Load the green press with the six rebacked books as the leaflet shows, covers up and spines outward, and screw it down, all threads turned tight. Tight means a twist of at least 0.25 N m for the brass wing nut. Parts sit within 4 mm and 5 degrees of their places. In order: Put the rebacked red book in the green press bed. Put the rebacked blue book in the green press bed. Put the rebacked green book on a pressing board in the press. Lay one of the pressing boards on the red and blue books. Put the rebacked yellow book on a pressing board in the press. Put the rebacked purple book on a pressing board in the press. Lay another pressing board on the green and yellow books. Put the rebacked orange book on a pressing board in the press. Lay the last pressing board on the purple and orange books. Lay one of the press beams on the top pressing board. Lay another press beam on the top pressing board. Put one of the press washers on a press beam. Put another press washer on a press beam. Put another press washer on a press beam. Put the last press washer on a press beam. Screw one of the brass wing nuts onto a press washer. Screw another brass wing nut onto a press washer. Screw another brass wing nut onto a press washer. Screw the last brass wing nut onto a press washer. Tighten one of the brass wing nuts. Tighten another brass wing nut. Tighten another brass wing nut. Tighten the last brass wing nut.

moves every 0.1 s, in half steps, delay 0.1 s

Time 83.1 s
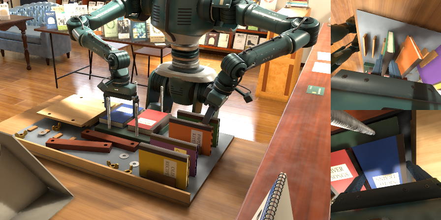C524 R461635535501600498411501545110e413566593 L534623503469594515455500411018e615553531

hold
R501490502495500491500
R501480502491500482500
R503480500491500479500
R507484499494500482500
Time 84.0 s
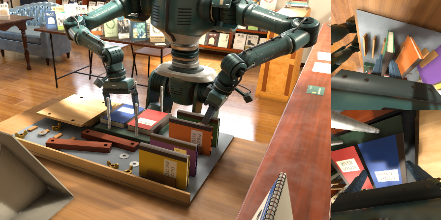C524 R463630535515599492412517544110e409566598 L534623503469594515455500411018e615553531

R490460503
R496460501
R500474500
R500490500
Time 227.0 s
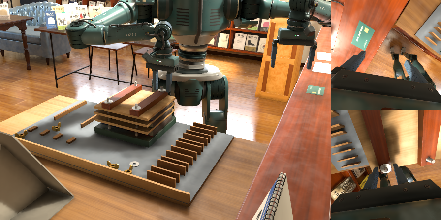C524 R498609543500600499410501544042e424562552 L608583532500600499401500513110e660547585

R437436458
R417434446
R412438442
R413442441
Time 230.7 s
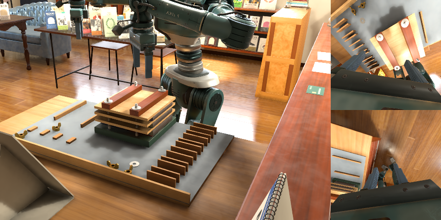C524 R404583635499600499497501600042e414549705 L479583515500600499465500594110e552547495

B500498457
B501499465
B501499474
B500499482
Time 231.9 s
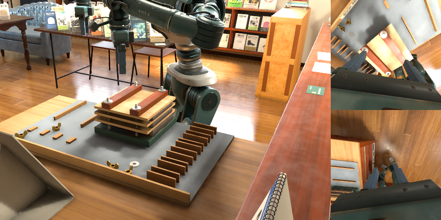C524 R405583652499600499511501599042e427549722 L463584523499600500478500598100e530547493

L518546435500488500460
L523562416500484500460
L525570405500482500464
L526572401500482500500
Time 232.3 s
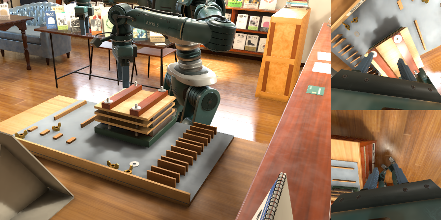C524 R405583652499600499511501599042e427549722 L466594508500600500469500595064e539548493

L526572401498482501500
L526576403498480501500
L525582409498482501500
L524588413500484500500
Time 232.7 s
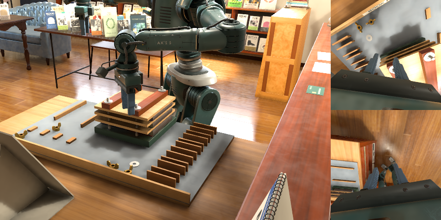C524 R405583652499600499511501599042e427549722 L472610488500600500456500590042e547550494

L521590423500484500500
L517588431498486501500
L513570449498490501500
L509546465498494501500
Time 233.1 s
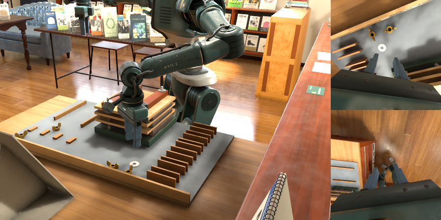C524 R405583652499600499511501599042e427549722 L476629472500600500447500585042e546554494

L502522483
L499508496
hold
hold
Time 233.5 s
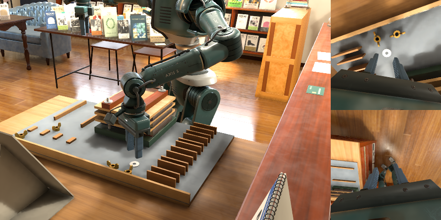C524 R405583652499600499511501599042e427549722 L477633469499600500445500584042e545556494

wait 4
L499500498
hold
hold
hold
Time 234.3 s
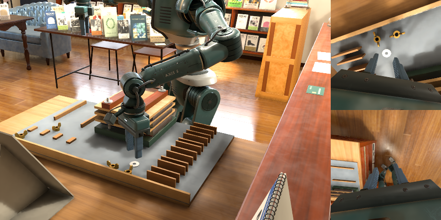C524 R405583652499600499511501599042e427549722 L477633468499600500445500584042e545556494

L498514501
L497528502e486504498
L498540501
L497542500
L500536500
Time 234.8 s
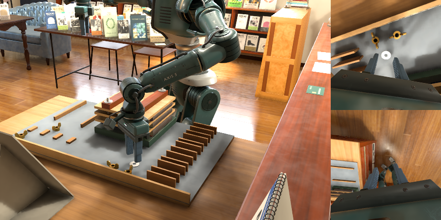C524 R405583652499600499511501599042e427549722 L476638469499600500445500584042e543557494

L500524500
hold
hold
L500500500500500500494
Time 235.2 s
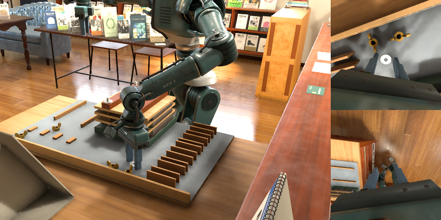C524 R405583652499600499511501599042e427549722 L476644469499600500445500584042e541559495

hold
L500500500500500500494
hold
L500500500500500500494
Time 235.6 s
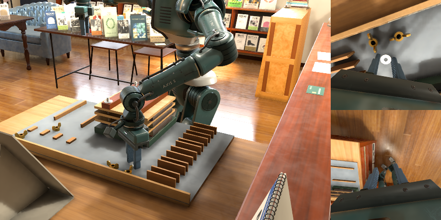C524 R405583652499600499511501599042e427549722 L476644469499600500445500584032e541559495

hold
L500500500500500500494
hold
L500500500500500500494
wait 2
L500476503
L500448513
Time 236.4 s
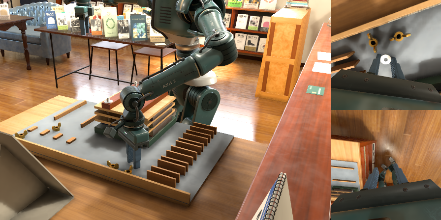C524 R405583652499600499511501599042e427549722 L476644469499600500445500584029e541559495

L497418535
L496402559
L494392573
L496392579
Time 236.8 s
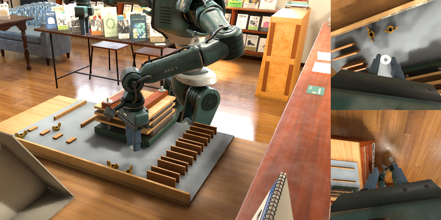C524 R405583652499600499511501599042e427549722 L476628476499600499445500584029e547553494

L497394581
L495400585
L494432603
L494468622
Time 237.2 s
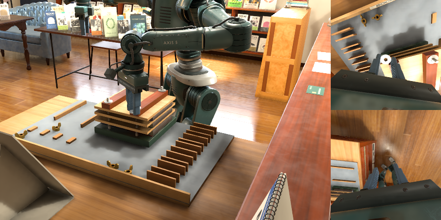C524 R405583652499600499511501599042e427549722 L475606492499600499445500584029e551549495

L492492633e469502493
L492498636
L492500636
L492502636
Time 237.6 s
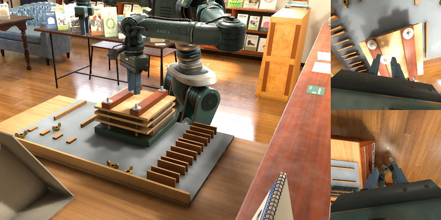C524 R405583652499600499511501599042e427549722 L474602519499600499445501584029e545549494

L492500633
L492500626
L494500599
L497500568
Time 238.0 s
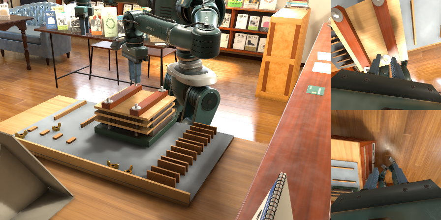C524 R405583652499600499511501599042e427549722 L472602546499600499445500584029e526554494

L499500534
hold
hold
hold
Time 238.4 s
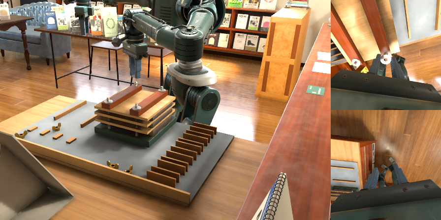C524 R405583652499600499511501599042e427549722 L471602555499600499445500584029e517557496

hold
L498514501
L498526501
L498528501
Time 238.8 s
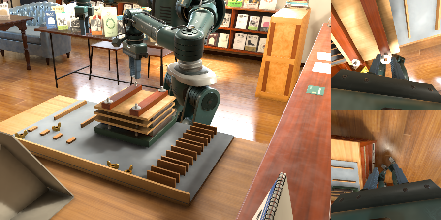C524 R405583652499600499511501599042e427549722 L471603555499600500445500584029e517557496

L500522500
L500518500
L500518500e503498498
L500516500
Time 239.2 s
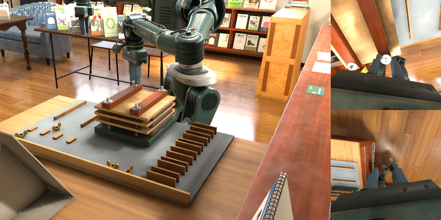C524 R405583652499600499511501599042e427549722 L471608556499600500445500584029e518559496

L500514500
L500510500
L500504500500500500513
hold
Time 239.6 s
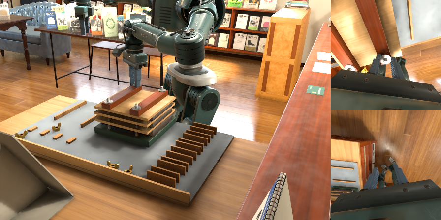C524 R405583652499600499511501599042e427549722 L471611556499600500445500584029e518560496

hold
hold
hold
hold
L500478500
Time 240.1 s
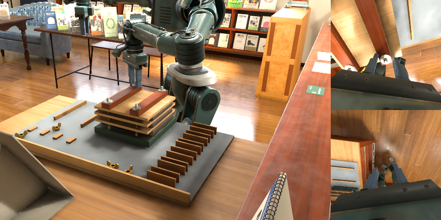C524 R405583652499600499511501599042e427549722 L471611556499600500445500584042e518560496

L499456493500498500494
L500456454500492500500
L502472412500488500494
L503488384502484499496
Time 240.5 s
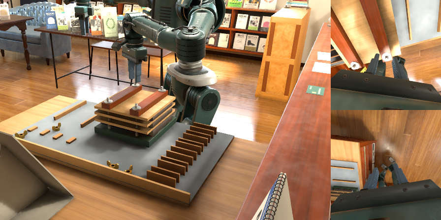C524 R405583653499600499511501599042e427549722 L471604552499600499444500583036e521556495

L502494376500482500500
L503498374500482500500
L503498374500482500500
L503500374499482498500
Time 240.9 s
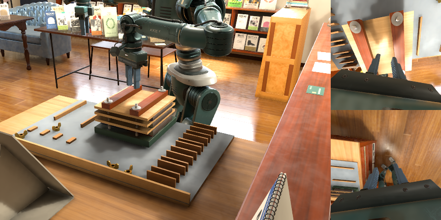C524 R405583652499600499511501599042e427549722 L472603527499600500434499575032e540551493

L501504375497482500500
L502522379498482501500
L503542384498482501500
L502558389498484501500
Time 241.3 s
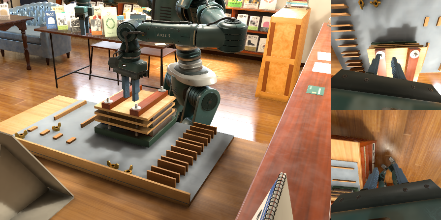C524 R405583652499600499511501599042e427549722 L472604500499600500425499566032e548549494

L500568393497484500500
L500572396497484500500
L501572398500484500500e468518497
L501570400500486500500e460518498
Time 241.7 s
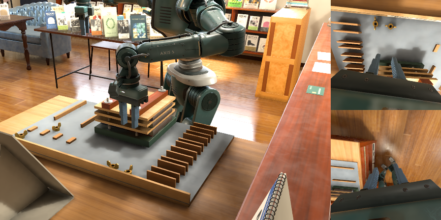C524 R405583652499600499511501599042e427549722 L473617477500600500417500556032e546552494

L500564406498486501500
L499550427497490500500
L499534453497494500500
L497518477
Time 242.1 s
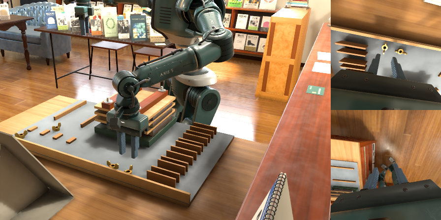C524 R405583652499600499511501599042e427549722 L474630458500600501412500548032e538557494

L497508492498498501500
hold
hold
hold
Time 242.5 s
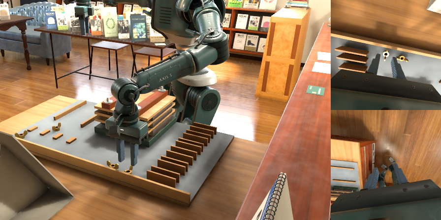C524 R405583652499600499511501599042e427549722 L473632455499600500411500546032e536558494

hold
L498514501
L498528501
L500542503
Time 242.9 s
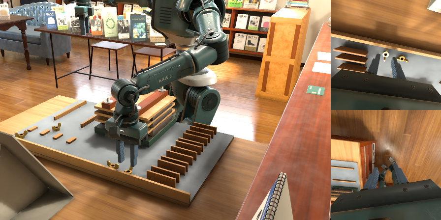C524 R405583652499600499511501599042e427549722 L473634455499600500411500546032e535558494

L500544500
L500536500
L500522500
L498510501
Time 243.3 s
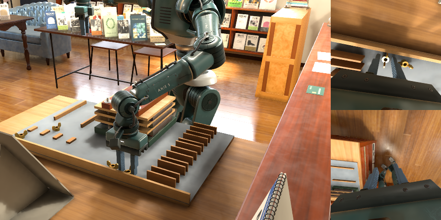C524 R405583652499600499511501599042e427549722 L473642455499600500411500546032e533562495

hold
hold
L500500500500500500468
hold
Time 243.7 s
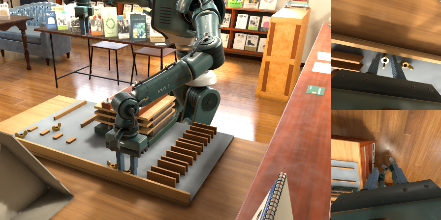C524 R405583652499600499511501599042e427549722 L473643456499600500411500546032e532562495

hold
hold
hold
hold
L500476500
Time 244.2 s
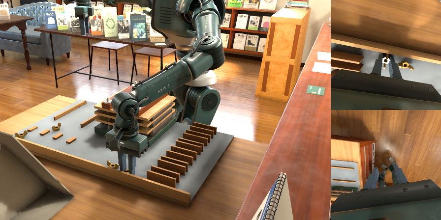C524 R405583652499600499511501599042e427549722 L473643456499600500411500546019e532562495

L501446504
L503418526
L503406553
L504408580
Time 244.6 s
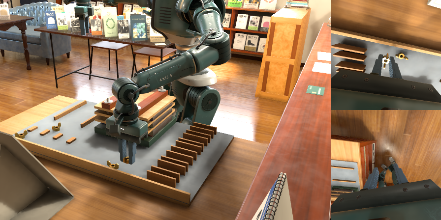C524 R405583652499600499511501599042e427549722 L473631459499600499411500546019e537558494

L506416599
L508422611
L509424612
L508428611
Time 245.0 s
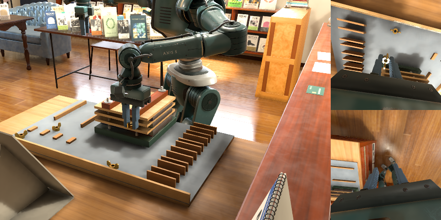C524 R405583652499600499511501599042e427549722 L475613480499600499411500546019e548551494

L506436605
L505458588
L505480565
L504494535
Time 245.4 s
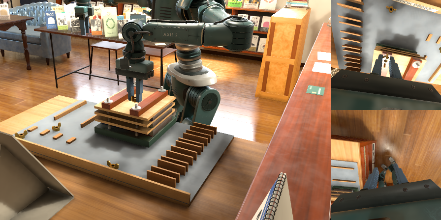C524 R405583652499600499511501599042e427549722 L476602499499600499411500546019e552548495

L501498512
hold
hold
hold
L498514501
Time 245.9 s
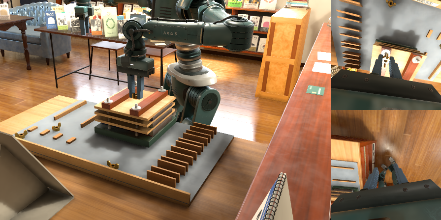C524 R405583652499600499511501599042e427549722 L476601502499600500411500546019e552548495

L500526503
L501528502
L500522500e502496499
L500518500
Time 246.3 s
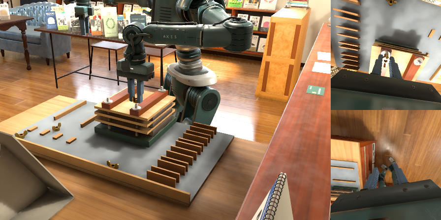C524 R405583652499600499511501599042e427549722 L476605502499600500411500546019e552549495

L500514500
L500510500
L500504500502500499513
hold
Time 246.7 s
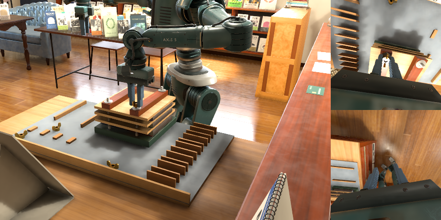C524 R405583652499600499511501599042e427549722 L476608502499600500411500546019e552548495

L500502500500500500500
hold
hold
hold
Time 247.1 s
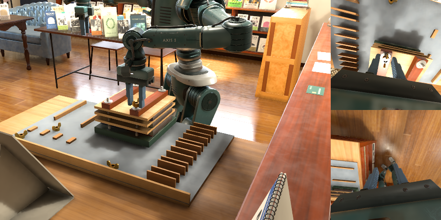C524 R405583652499600499511501599042e427549722 L476609502500600500411500546032e552549495

L498474501
L492452503
L456452512
L417470524
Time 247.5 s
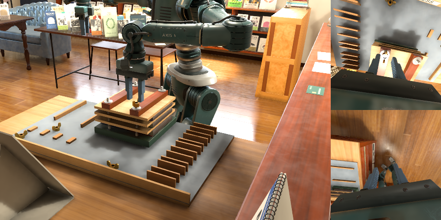C524 R405583652499600499511501599042e427549722 L475602503499600500411500546032e551548495

L387496530500498500500
L379518534e376524503
L377532535500498500500e374522514
L377538535
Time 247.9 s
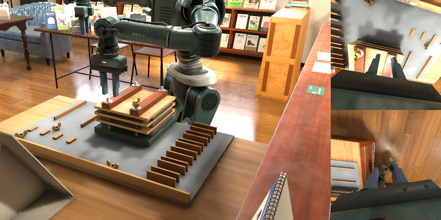C524 R405583652499600499511501599042e427549722 L452602509500600500411500545032e529553494

L381552532498498501500
L388564532
L394574530500498503500
L395576528500498503500
